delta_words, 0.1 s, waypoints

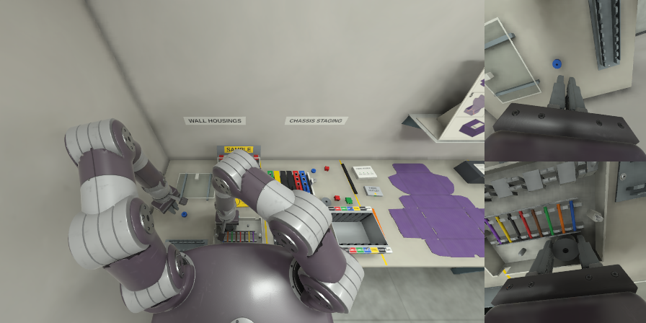R -62 818 272, 0 100 0, -100 0 0, 46. L -299 727 312, 0 100 -1, -48 -1 -88, 9. Base. Head 0 52. Camera 847, 0 78 62, 100 0 0

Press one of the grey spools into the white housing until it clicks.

R right 1 down 8 near 1 tipright 1 close 10 L away 1 tipaway 0 open 1 B500500500 E502500
